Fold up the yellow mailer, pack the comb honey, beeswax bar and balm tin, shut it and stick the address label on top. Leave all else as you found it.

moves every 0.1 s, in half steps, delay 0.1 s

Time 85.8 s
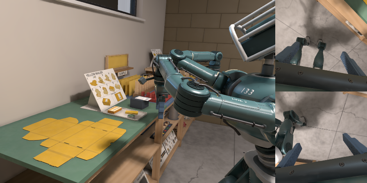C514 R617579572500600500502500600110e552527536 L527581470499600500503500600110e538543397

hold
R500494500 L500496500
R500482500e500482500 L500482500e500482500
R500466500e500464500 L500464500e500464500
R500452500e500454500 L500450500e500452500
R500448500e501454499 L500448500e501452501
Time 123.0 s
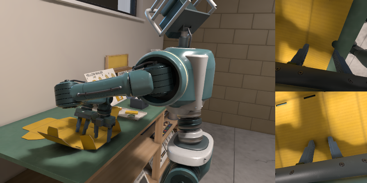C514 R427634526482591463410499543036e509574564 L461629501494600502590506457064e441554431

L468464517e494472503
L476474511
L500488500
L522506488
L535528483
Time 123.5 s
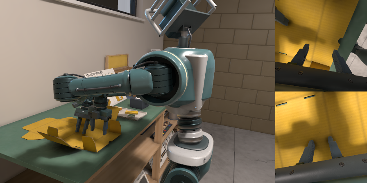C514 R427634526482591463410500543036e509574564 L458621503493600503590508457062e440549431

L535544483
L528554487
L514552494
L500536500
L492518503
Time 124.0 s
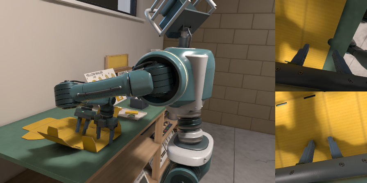C514 R427634526482591463410500543036e509574564 L465631500493600503590508457062e442555431

hold
hold
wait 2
L496502502
hold
L496502502
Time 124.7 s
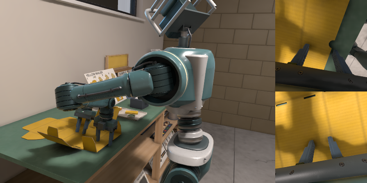C514 R427634526482591463410500543036e509574564 L464633500493600503590508457062e442556431

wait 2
L497502500
L497504500
L501510496500502500500
L504516493
L504514493499502499500
hold
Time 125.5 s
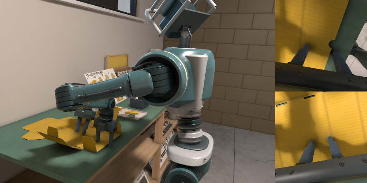C514 R427634526482591463410500543036e509574564 L464635499493600504590508456062e442557430

hold
R506532500 L492506503
L485504508
R506532500501500499500 L479504511
L478504509
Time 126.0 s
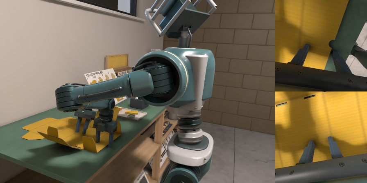C514 R427634526482591463410499543036e509574564 L464635500494600503590507456063e442557431

hold
L489504503
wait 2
L489500503
L489496503
L487492505
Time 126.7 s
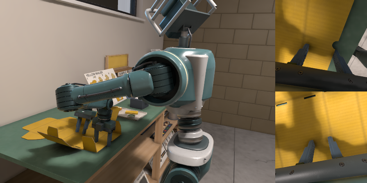C514 R427634526482591463410499543036e509574564 L462635501494600503589506456063e442557431

L487488505
L487484505e496484502
L486478506e494480500
L483474506
L481470509
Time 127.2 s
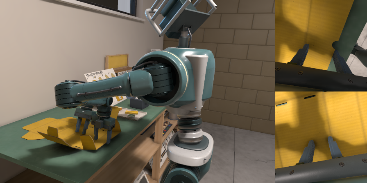C514 R427634526482591463410499543036e509574564 L461630501494600503589506456063e441554431

L476466511
L472464513
L471466514
L472470513
L492486503
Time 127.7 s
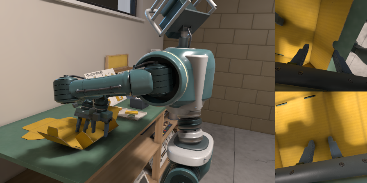C514 R427634526482591463410500543036e509574564 L457623503494600503589507456063e441550431

L517504491
L533526484
L535544483
L526556486
L515556492e507526504
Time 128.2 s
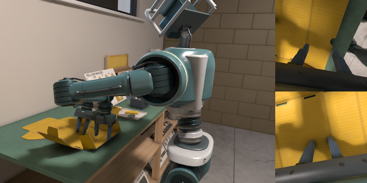C514 R427634526482591463410500543036e509574564 L463628500493600503589507456062e441552430

L501538499e505514507
L494518503
L490506505
hold
hold
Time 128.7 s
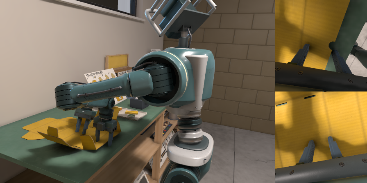C514 R427634526482591463410500543036e509574564 L463634500493600503589507456062e442556431

hold
L490494505
L482488511
L478478512
L481470509
L474464511501498501500
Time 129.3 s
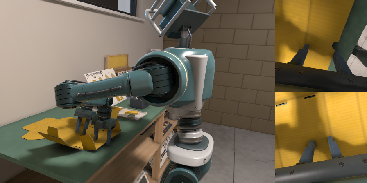C514 R427634526482591463410499543036e509574564 L461631501494600503589507456063e441553431

L468464514
L461470519
L457476520500500500500
L453488522500500497500
L453502522497498494500
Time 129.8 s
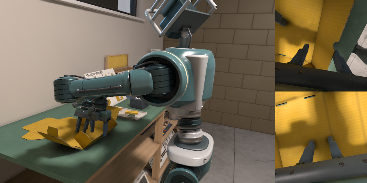C514 R427634526481591463410499543036e509574564 L455622504494600503590506456063e441550432

L456518519497498492500
L463534517497500492500
L471554511495500493500e509522522
L481562509497500494500
L487558505498500496500
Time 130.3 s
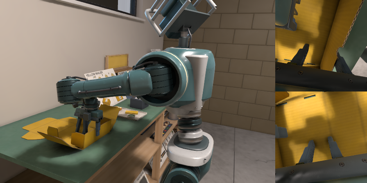C514 R427634526482591463410500543036e509574564 L446627508502600499590498456063e442552436

L493548502
L496538502
L497536500
L497536500
hold
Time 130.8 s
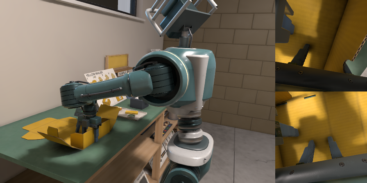C514 R427634526481591463410499543035e509574564 L445635509502600499590498456061e444557438

hold
R502508507505500494540
R495486523514500491540
R477474560530502485540
R498510493496500502540 L497504503499500499500
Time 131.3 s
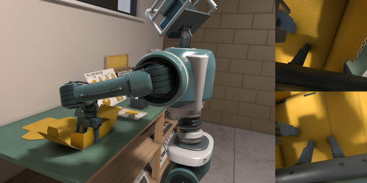C514 R427632530485594469410500543050e505570563 L445635509500600500590500456061e443557438

R508526464480500507540
R515522478486500503536 L499504501
R501508490494500503500
hold
hold
